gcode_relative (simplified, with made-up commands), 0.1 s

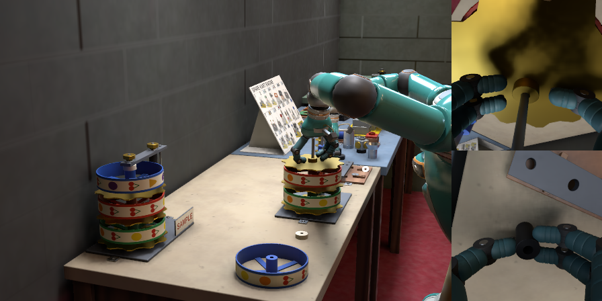R 493 -338 24, -3 7 -100, -44 89 8, 13, tips 0 -17 129, 12 14 131, -12 13 130. L 452 127 151, 15 -27 -95, 70 71 -9, 40, tips 0 30 130, 12 -26 130, -12 -27 131. Base. Camera 82 1750 597, 35 -90 -24, -93 -36 -1

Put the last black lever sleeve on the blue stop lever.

T1 G91 G1 X0.0 Y0.0 Z0.0 A0.0 B0.0 C0.0 S0.0
T1 M100 (index) 0.0 -1.1 -0.6
T2 G91 G1 X0.0 Y0.0 Z0.0 A0.0 B0.0 C0.0 S37.8
